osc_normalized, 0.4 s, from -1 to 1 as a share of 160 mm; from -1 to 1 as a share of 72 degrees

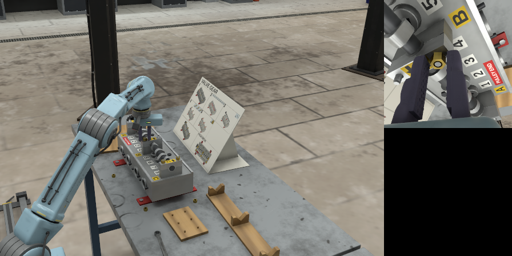R 540 381 182, -1 -1 -100, -95 32 1, 20. Base. Camera 83 -1005 922, 39 81 -43, 90 -43 1

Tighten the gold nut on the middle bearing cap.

[0.006, -0.048, 0.001, 0.005, -0.002, 0.616, 0.44, 0.000, 0.000, 0.000]
